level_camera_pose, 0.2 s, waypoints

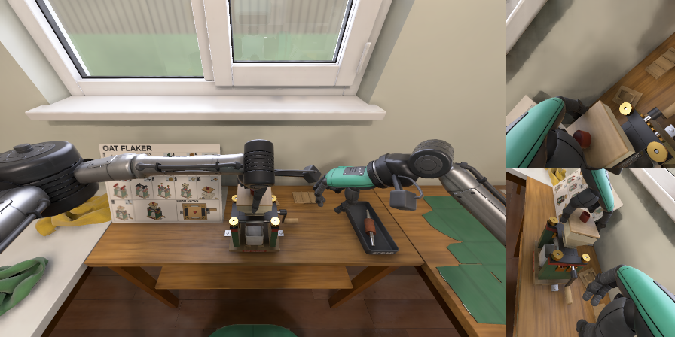R 204 367 274, 0 100 -1, -79 1 61, 27, tips 15 26 124, 24 68 125, 6 68 125, -10 40 66, -21 39 60. L 4 372 306, -11 99 -3, 0 -3 -100, 71, tips 15 -5 124, 24 -91 125, 7 -91 125, -10 -43 56, -22 -41 51. Head 0 38. Camera 586, 0 66 75, 100 0 0
R551592319500600499421501561027t500500500i500500500m500500500r500500500l500500500 L501593327489599497500497400071t500500500i500500500m500500500r500500500l500500500 E500500

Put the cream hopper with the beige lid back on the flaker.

Rr500500499 L501595327489599497500497400057t501476499i499512500m500512499l501501501 E495502
